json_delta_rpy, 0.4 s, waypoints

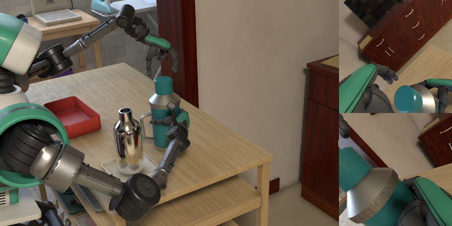R 602 114 115, -15 97 -21, 99 16 1, 96, tips 16 -10 123, 21 106 124, 4 101 126, -13 101 121, -28 99 105. L 600 113 292, 0 0 -100, -98 20 0, 72, tips 15 -3 124, 24 -90 126, 6 -90 125, -10 -40 66, -21 -39 59. Base. Camera -106 -1211 834, 43 79 -42, 86 -50 -6

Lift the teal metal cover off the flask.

{"right": {"position": {"x": -1.1, "y": 1.4, "z": -3.4}, "rotation": {"roll": -0.5, "pitch": 0.3, "yaw": 0.2}, "grip": 0.87, "thumb": {"thumb_x": -3.0, "thumb_y": 30.0, "thumb_z": 2.0}, "index": {"index_x": -0.9, "index_y": -24.5, "index_z": 5.1}, "middle": {"middle_x": -0.1, "middle_y": -12.5, "middle_z": 0.1}, "ring": {"ring_x": 1.0, "ring_y": -10.0, "ring_z": 2.0}, "little": {"little_x": -0.2, "little_y": 0.7, "little_z": -0.4}}, "left": {"position": {"x": 1.0, "y": 2.4, "z": -43.4}, "rotation": {"roll": -0.1, "pitch": 0.0, "yaw": -0.1}, "grip": 0.53, "thumb": {"thumb_x": 0.0, "thumb_y": -12.5, "thumb_z": 0.0}, "index": {"index_x": 0.0, "index_y": 10.4, "index_z": 0.0}, "middle": {"middle_x": 0.0, "middle_y": 11.9, "middle_z": 0.0}, "ring": {"ring_x": 0.0, "ring_y": 0.0, "ring_z": 0.1}, "little": {"little_x": 0.2, "little_y": 0.0, "little_z": 0.1}}}
